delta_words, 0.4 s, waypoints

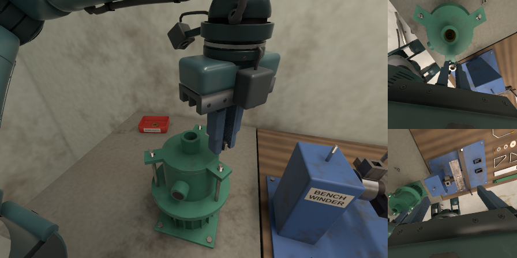R 329 37 206, 0 100 0, 93 0 -36, 110. L 42 158 198, 0 100 1, 85 -1 53, 16. Base. Head 21 34. Camera 419, 0 57 82, 100 0 0

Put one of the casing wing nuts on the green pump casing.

R right 0 L down 2 near 10 cw 3 close 16 B500500500
